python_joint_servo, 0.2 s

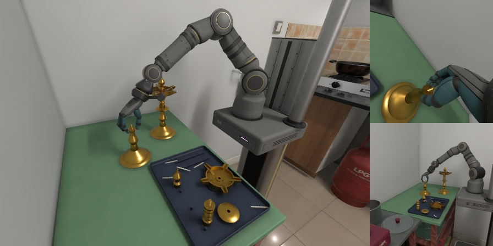R joints 42 35 34 99 -8 17 -21, 569 -80 141, -1 0 -100, 99 16 -1, 24, tips 12 20 104, 18 56 105, 4 57 105. Torso joints 576. Base. Camera 664 483 467, -44 -76 -48, -88 48 4
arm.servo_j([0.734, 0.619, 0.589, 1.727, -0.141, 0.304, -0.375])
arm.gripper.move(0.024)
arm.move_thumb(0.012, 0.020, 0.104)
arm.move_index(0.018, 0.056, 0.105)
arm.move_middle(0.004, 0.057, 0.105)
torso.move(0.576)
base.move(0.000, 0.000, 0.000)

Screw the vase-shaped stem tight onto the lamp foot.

arm.servo_j([0.230, 0.497, 0.065, 1.791, -0.185, 0.215, 0.168])
arm.gripper.move(0.009)
arm.move_thumb(0.013, 0.026, 0.103)
arm.move_index(0.018, 0.052, 0.105)
arm.move_middle(0.004, 0.056, 0.104)
